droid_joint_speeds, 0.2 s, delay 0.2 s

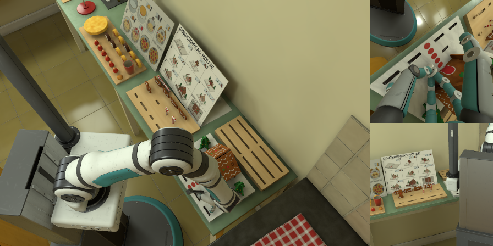R joints -3 52 112 42 42 -74, 435 137 79, -31 43 -85, 78 63 4, 8, tips 0 -12 147, 90 -29 145, 7 9 147, -7 9 148, -94 -30 143. Torso joints 865. Base. Camera 463 -302 1370, -9 50 -86, 99 9 -6

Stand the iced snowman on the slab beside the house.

[0.00, 0.00, 0.01, 0.00, -0.01, -0.01, 0.91, 0.000, 0.000, 0.000, 0.000, 0.000, 0.000, 0.000, 0.000, 0.000, 0.000, 0.000, 0.000, 0.000, 0.000, 0.000, 0.000, 0.000, 0.000, 0.00]
